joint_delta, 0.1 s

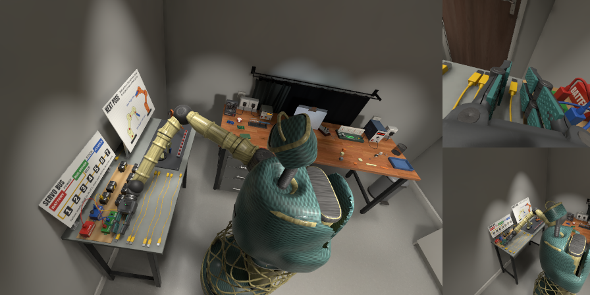R joints 99 34 49 99 45 -29 38, 755 52 35, 11 96 -25, 99 -11 -1, 27. Torso joints 662. Base. Camera 402 508 1140, -10 -71 -70, -99 0 15

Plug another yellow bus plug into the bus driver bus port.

R492493508496507513494500
